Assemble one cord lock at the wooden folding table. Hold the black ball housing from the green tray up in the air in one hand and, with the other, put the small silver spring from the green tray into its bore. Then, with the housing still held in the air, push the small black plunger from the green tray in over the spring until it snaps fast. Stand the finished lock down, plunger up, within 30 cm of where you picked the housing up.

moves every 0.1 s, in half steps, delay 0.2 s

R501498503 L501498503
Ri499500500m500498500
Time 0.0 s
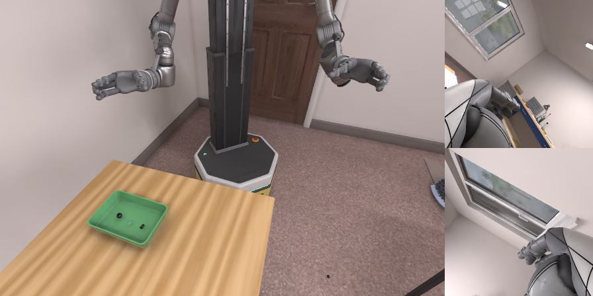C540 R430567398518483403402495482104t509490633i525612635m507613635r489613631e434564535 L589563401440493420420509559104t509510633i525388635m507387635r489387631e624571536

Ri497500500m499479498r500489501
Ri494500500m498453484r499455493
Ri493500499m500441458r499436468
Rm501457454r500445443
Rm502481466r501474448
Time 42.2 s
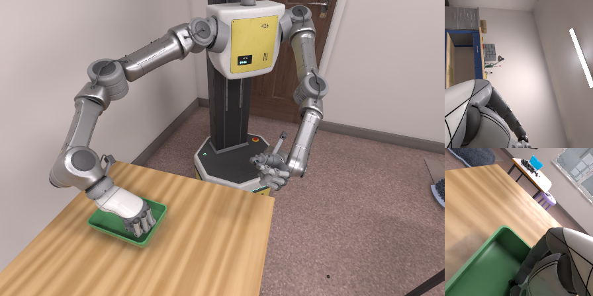C540 R439642337499599489595497468000t518541623i519561624m507547580r489543571e408575431 L517593347429438465456500590000t517461634i518438635m507451568r489453560e584600454

Rm500500498r500501498 Lt500466484
Lt500466484
Lt500466484
Lt500466484
Lt500466484
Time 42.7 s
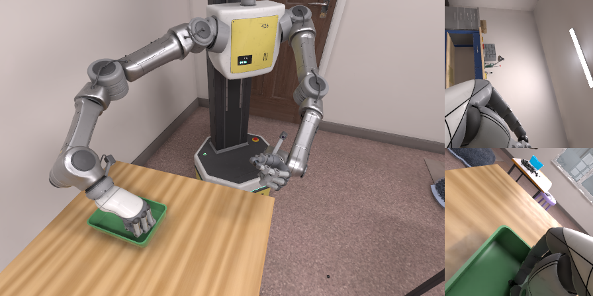C540 R439642337499599489595498468000t518541622i519561624m507547578r489544569e408575431 L517593347429438465456500590000t517461634i518438635m507451568r489453560e583600454

R501496503 Lt500466484
R501492503 Lt500466484
R501488503 Lt500466484
R501484503m500500499r500500499 Lt500466484
R501482503t500501500 Lt500466484
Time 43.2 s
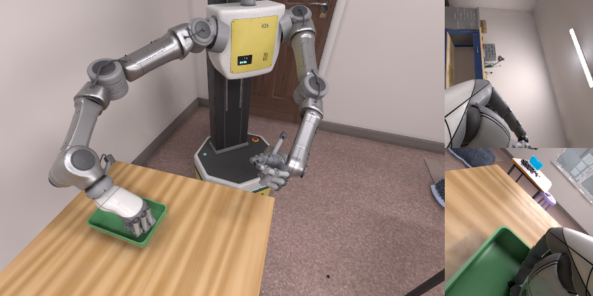C540 R439642337499599489595498468000t518542622i519560624m507547578r489544569e408575431 L517593347429438465456500590000t517461634i518438635m507451568r489453560e583600454

R501480503 Lt500466484
R501482503t500502500i500497500m499500503r500499503 Lt500466484
Rt500504500i500496500 Lt500466484
Ri500496500 Lt500466484
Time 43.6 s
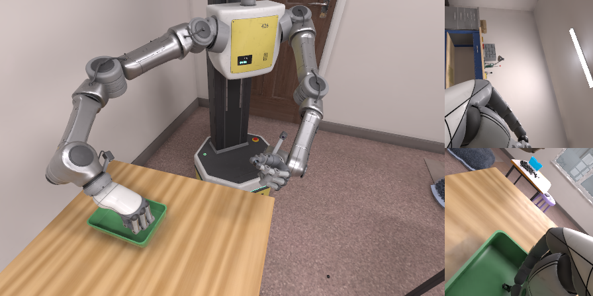C540 R439638337499599489595498468000t518542622i519560624m507547577r489544568e407573431 L517593347429438465456500590000t517461634i518438635m507451568r489453560e584600454

Rt500501500i500499499r500501500 Lt500466484
R503498504500496500500t500499500i500501499r500500499 Lt500466484
R503500504500490500500t499495500i499504500 Lt500466484
R503506504500486500500t499492500i499507500r500500501 Lt500466484
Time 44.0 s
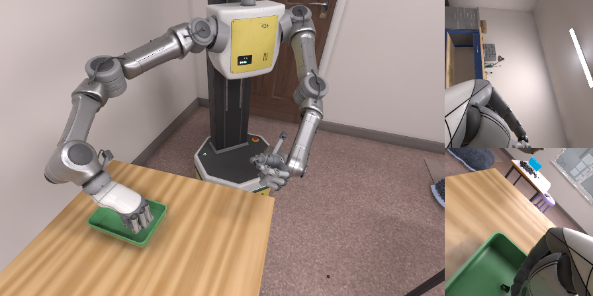C540 R439638337499599489595498468000t519544622i519558624m506547580r489544571e407572431 L517593347429438465456500590000t517461634i518438635m507451568r489453560e584600454

R503510504500482500500t499492500r500500501 Lt500466484
R503512504500484500500t499495500 Lt500466484
R503510504 Lt500466484
R503508504500496500500i500501500 Lt500466484
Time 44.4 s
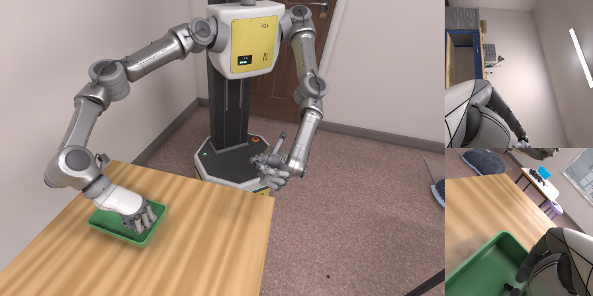C540 R440640337500599489598497479003t517536622i519565624m506547580r489544571e410575429 L517593347429438465456500590000t517461634i518438635m507451568r489453560e584600454

R501504503 Lt500466484
R501500503500500500500 Lt500466484
R501498503 Lt500466484
Rt501503500i500498500 Lt500466484
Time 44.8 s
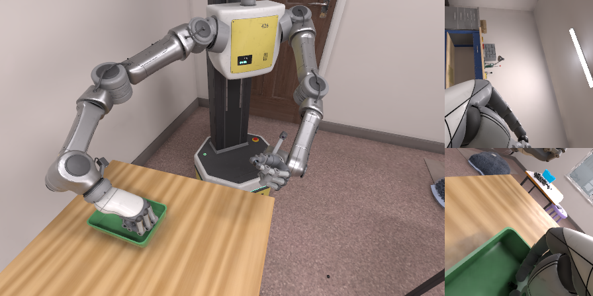C540 R440642337501599489598497482005t517535622i519566624m506547580r489543572e411577427 L517593347429438465456500590000t517461634i518438635m507451568r489453560e584600454

Rt501505500i500495500 Lt500466484
Rt501505500 Lt500466484
Rt501505500i500495500 Lt500466484
Rt501505500i501495500 Lt500466484
Rt501502500i501494500 Lt500466484
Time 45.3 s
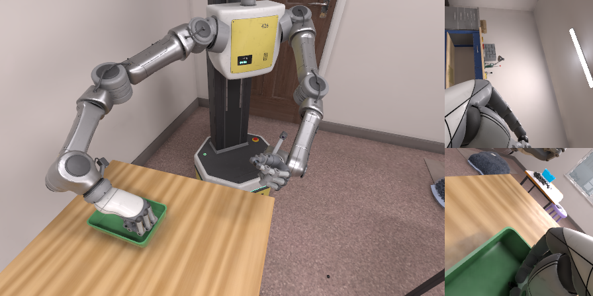C540 R440642337501599489598497482000t518539623i519563624m506547580r489543572e411577427 L517593347429438465456500590000t517461634i518438635m507451568r489453560e584600454

Rt500502499i500498498r500500499 Lt500466484
Rm500500498r500500498 Lt500466484
Rr500500497 Lt500466484
Rt500503499i500498500m500500497 Lt500466484
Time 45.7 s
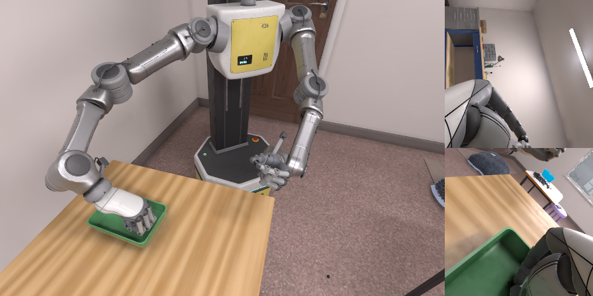C540 R440642337501599489598497482000t518541623i519560625m506547580r489543571e411576427 L517593347429438465456500590000t517461634i518438635m507451568r489453560e584600454

Lt500466484
Lt500466484
Lt500466484
Lt500466484
